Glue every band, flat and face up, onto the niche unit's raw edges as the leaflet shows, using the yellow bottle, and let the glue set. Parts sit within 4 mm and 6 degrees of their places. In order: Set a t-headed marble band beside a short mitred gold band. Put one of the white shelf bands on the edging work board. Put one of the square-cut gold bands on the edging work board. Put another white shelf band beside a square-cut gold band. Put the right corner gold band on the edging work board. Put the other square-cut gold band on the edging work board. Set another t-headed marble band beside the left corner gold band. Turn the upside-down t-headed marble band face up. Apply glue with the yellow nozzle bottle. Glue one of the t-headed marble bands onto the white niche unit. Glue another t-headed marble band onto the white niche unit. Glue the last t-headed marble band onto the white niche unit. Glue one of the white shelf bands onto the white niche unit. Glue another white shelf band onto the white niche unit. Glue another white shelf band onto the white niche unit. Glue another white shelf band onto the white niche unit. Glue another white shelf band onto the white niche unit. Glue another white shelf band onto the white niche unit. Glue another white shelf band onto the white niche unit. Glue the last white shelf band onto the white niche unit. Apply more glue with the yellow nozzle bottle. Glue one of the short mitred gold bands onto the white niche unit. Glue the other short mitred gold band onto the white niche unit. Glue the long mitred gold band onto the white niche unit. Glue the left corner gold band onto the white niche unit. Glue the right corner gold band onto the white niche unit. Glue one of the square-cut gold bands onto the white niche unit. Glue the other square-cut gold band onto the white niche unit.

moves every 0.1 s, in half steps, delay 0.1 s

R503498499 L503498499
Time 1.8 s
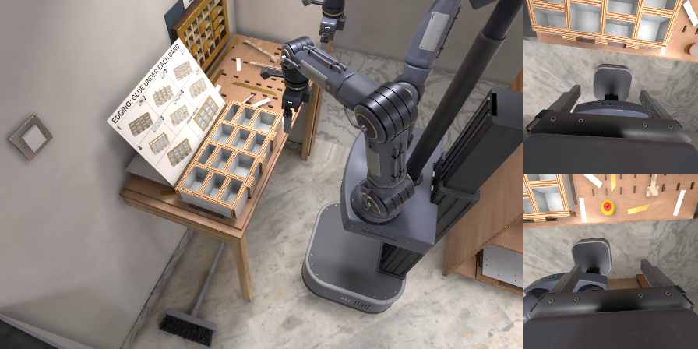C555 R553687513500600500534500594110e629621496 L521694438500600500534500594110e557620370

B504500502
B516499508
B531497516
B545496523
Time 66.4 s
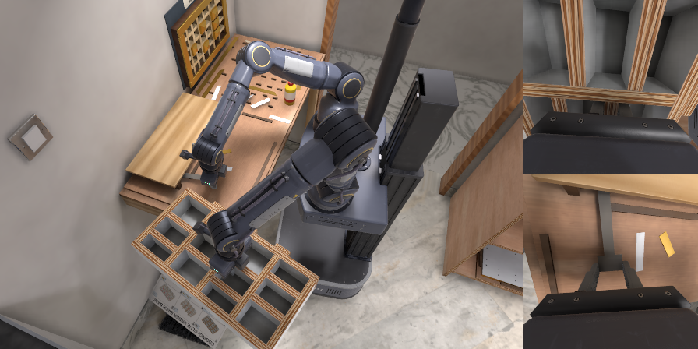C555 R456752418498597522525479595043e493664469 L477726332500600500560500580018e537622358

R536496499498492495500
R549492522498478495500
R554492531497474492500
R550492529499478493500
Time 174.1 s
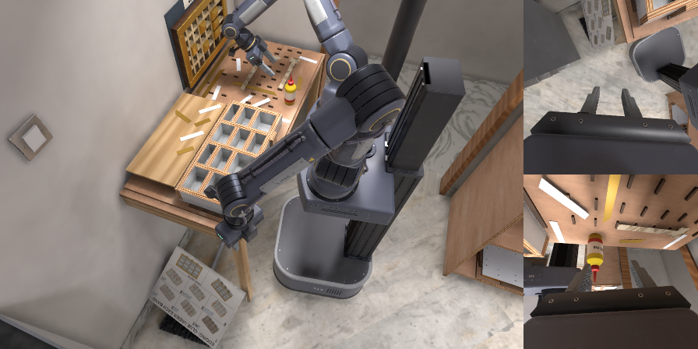C555 R510726535568573497505500600072e525628535 L484707343500600501573499569039e544603362

R507498494499492497500
hold
hold
hold
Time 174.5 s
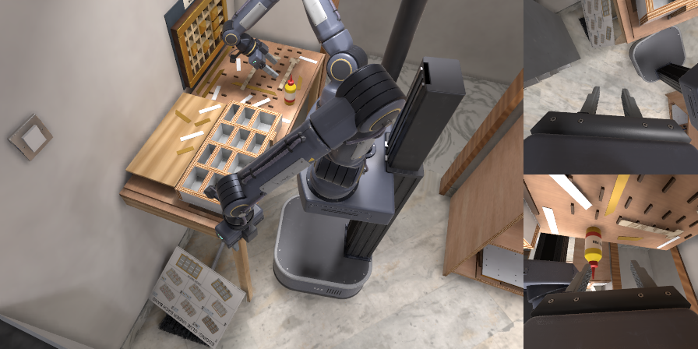C555 R511726534570571501498500600072e525628534 L484707343500600501573499569039e544603362

hold
R510498492501486494500
R518496484500470489500
R522496479502464486500
R522494479504464486500
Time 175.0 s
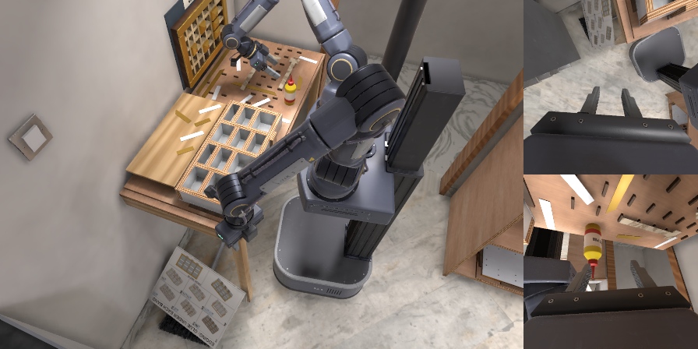C555 R512725533572568509488500599072e523628533 L484707343500600501573499569039e544603362

R522494481504464486500
R522496481504464486500
R520496480506464487500
R520494480508464488500
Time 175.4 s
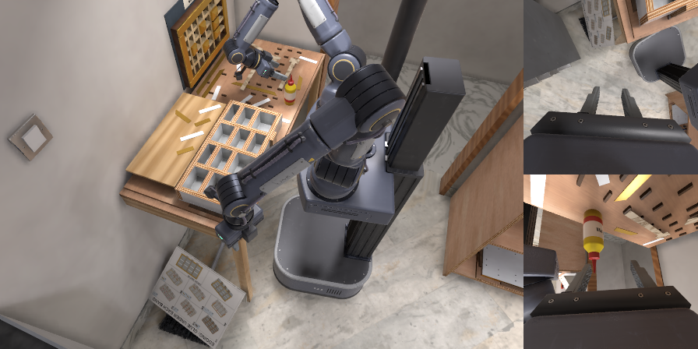C555 R517725529574560530462500593072e519628528 L484707343500600501573499569039e544603362

R519494482508466488500
R519496482508464488500
R517496481508464488500
R516496479509464489500e471512472
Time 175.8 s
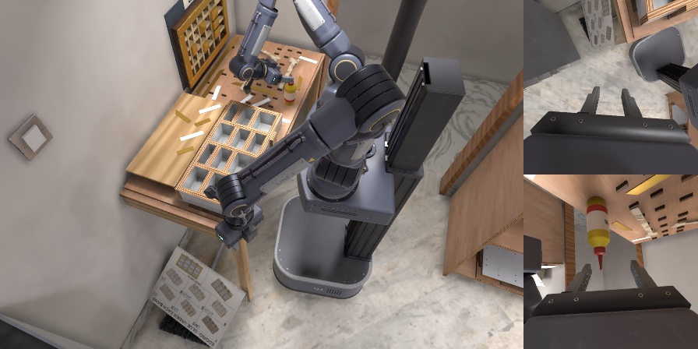C555 R521724524567551555437500577072e512628520 L484707343500600501573499569039e544603362

R516494479510464492500e469514466
R515494481510464492500
R515494481510466492500
R514496480512464492500
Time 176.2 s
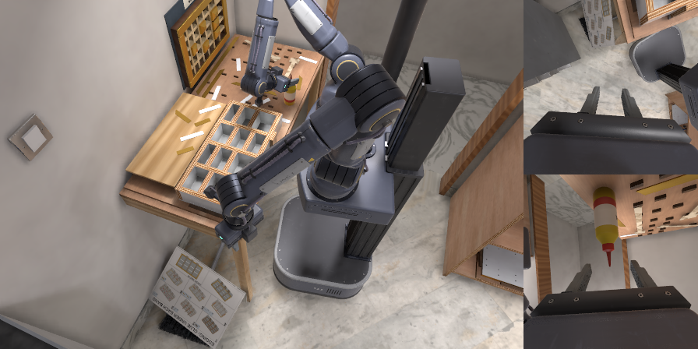C555 R524723520553542574419500558072e506631512 L484707343500600501573499569039e544602362

R514496480514464493500
R514498480514464493500
R514500478513466495500
R514504480512466497500
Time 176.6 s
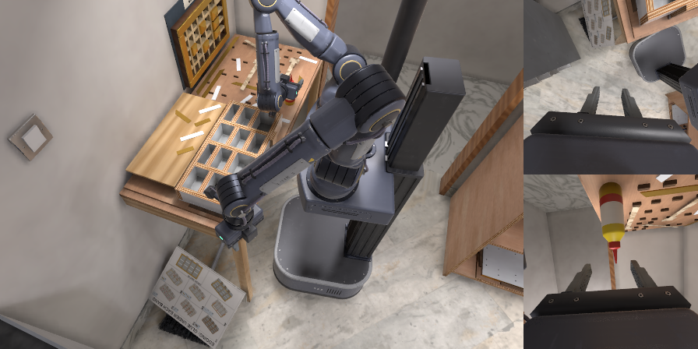C555 R526722516535532588407500537072e499635502 L484707343500600501573499569039e544602362

R512506483511468496500
R509504491507482499500
R503502497
R502500501500500500500
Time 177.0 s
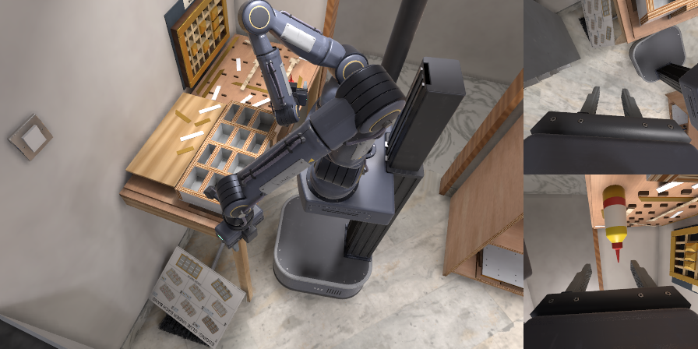C555 R528723512517525595401500517072e493642488 L484707342500600501573499569039e544602362

hold
R504500502
R503500503
R494504517496502500500
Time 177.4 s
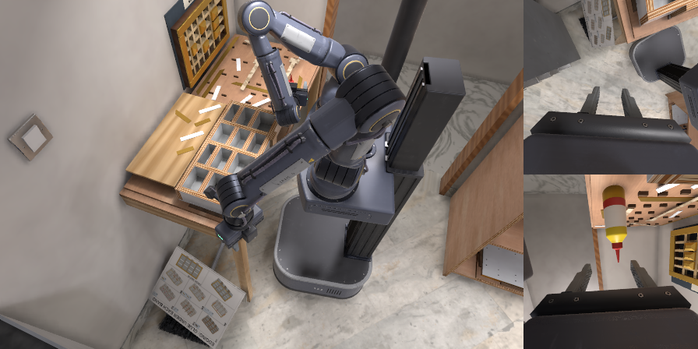C555 R528723512517524596401500517072e493642488 L484707343500600501573499569039e544602362

R488508532490504502500
R488522541490506502500e507498558
R493536539493504501500
R497550531496502500500
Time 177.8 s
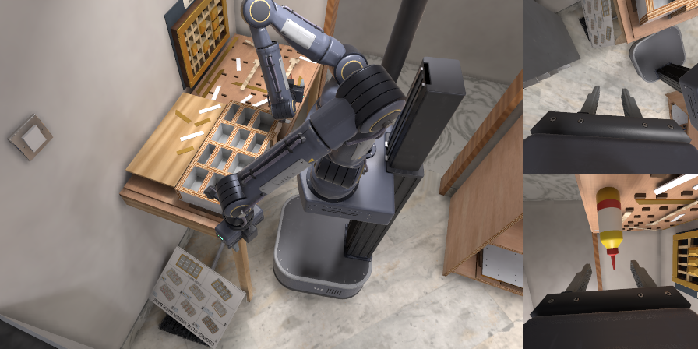C555 R525726518519530594402500520072e495640496 L484707343500600501573499569039e544603362

R502554525
R506554525
R508550526
R508540526
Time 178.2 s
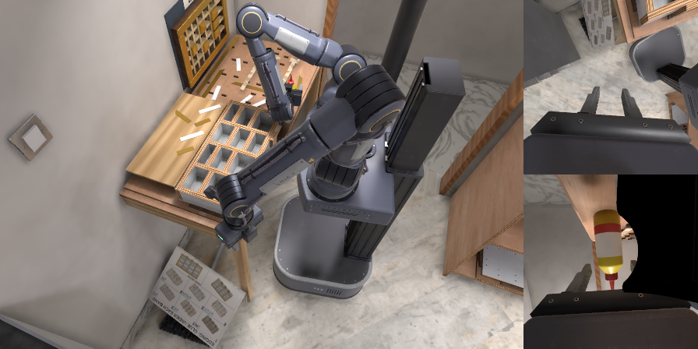C555 R525738524520531593402500521072e490650499 L484707343500600501573499569039e544603362

R507528523
R505516513
hold
hold
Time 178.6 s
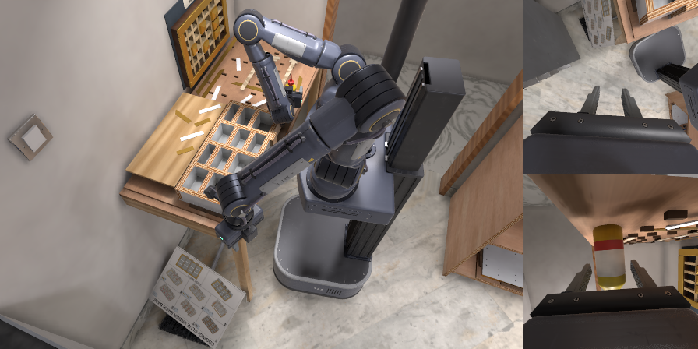C555 R526743528520531593402500521072e488657501 L484707343500600501573499569039e544603362

R502498501500500500466
hold
hold
hold
hold
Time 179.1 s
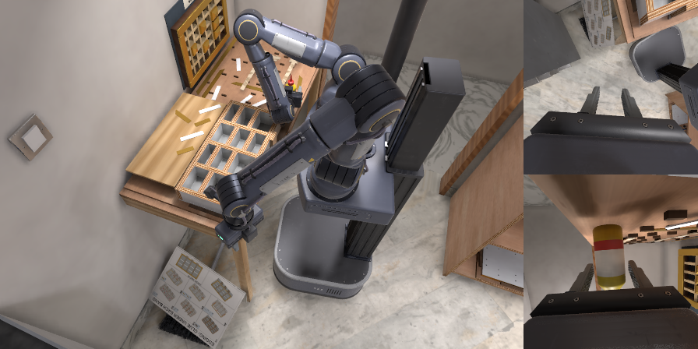C555 R526743528520531593402500521049e488657501 L484707343500600501573499569039e544603362

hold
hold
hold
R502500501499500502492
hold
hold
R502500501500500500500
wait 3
